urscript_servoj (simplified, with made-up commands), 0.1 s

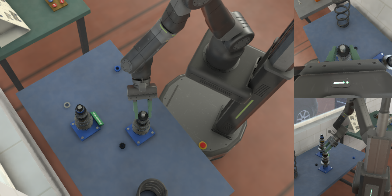R joints -51 43 99 69 47 53, 232 422 210, -41 59 -70, 82 57 1, 42. Torso joints 430. Base. Camera 85 864 1397, 13 -39 -91, -89 -46 7
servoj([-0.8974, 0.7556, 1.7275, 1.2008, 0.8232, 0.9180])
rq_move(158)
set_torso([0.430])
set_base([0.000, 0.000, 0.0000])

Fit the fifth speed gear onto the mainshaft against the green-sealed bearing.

servoj([-0.9088, 0.7490, 1.7293, 1.1892, 0.8126, 0.9387])
rq_move(130)
set_torso([0.428])
set_base([0.000, 0.000, -0.0001])
